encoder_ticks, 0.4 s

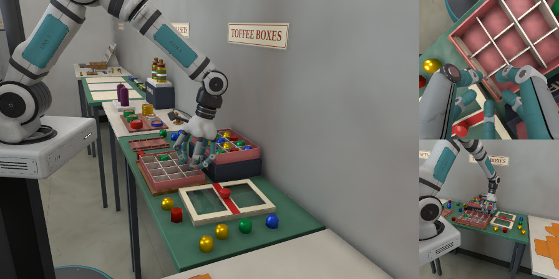R joints -10 28 104 -2 63 -15, 519 74 83, -25 -7 -97, 86 44 -25, 41, tips 0 -29 146, 27 -8 146, 17 23 146, -17 23 146, -27 -9 146. Torso joints 605. Base. Camera 631 -783 473, -6 94 -34, 100 8 3
1934,2363,3231,2027,2765,1872,41,0,-29,146,27,-8,146,17,23,146,-17,23,146,-27,-9,146,605,0,0,2048

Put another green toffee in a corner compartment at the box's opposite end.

2001,2428,3125,1938,2777,1807,41,0,-29,146,27,-8,146,17,23,146,-17,23,146,-27,-9,146,605,0,0,2048
